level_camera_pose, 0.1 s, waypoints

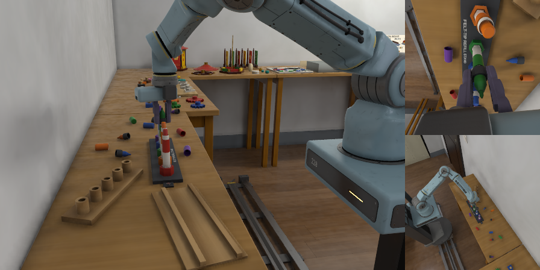R -99 244 912, -1 100 0, -90 -1 -43, 20. Base. Camera 361, 0 30 95, 100 0 0
R475561478499600500410499457020 B500500500

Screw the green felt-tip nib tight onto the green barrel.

R476562478500600499407500464030
